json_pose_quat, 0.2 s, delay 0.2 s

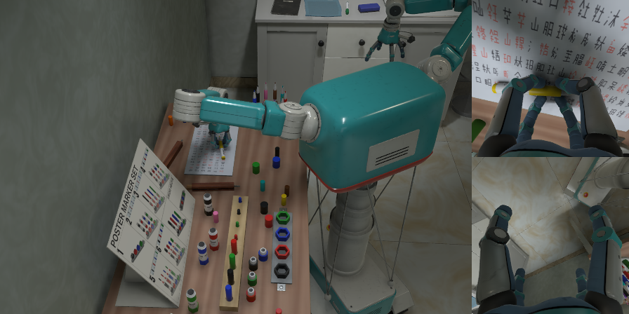R 341 -320 225, 0 0 -100, 31 95 0, 126, tips 0 -73 123, 72 0 123, 0 72 123, -72 0 123. L 380 389 19, -7 2 -100, 87 49 -5, 23, tips 0 19 123, 19 0 123, 0 -18 123, -18 0 123. Base. Camera -950 879 1259, 68 -28 -68, -41 -91 -4
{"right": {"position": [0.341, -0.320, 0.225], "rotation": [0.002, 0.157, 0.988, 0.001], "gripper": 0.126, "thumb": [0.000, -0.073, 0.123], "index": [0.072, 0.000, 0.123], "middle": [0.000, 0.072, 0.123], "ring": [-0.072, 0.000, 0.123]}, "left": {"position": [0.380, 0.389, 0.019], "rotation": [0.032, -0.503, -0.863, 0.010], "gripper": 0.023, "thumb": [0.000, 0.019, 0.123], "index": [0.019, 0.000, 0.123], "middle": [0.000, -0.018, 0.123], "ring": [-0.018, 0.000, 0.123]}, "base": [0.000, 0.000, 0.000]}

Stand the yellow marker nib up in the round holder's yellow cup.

{"left": {"position": [0.378, 0.386, 0.046], "rotation": [0.019, -0.515, -0.857, 0.017], "gripper": 0.005, "thumb": [0.000, 0.008, 0.118], "index": [0.003, 0.000, 0.115], "middle": [0.000, -0.002, 0.114], "ring": [-0.002, 0.000, 0.115]}}
